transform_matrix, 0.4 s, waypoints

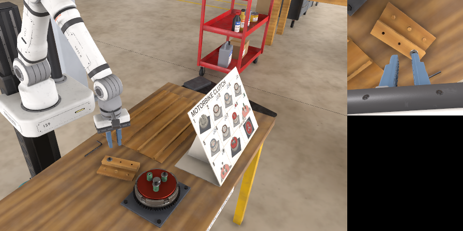R 529 46 125, 0 0 -100, -36 -93 0, 20. Base. Camera 1215 -395 803, -56 60 -57, 72 69 3
matrix: 0.933 -0.359 -0.002 0.529 -0.359 -0.933 0.002 0.046 -0.002 -0.001 -1.000 0.125; gripper: 0.020
base: 0.000 0.000 0.000

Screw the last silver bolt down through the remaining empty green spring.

matrix: 0.997 0.076 -0.005 0.491 0.076 -0.997 0.003 0.039 -0.005 -0.003 -1.000 0.067
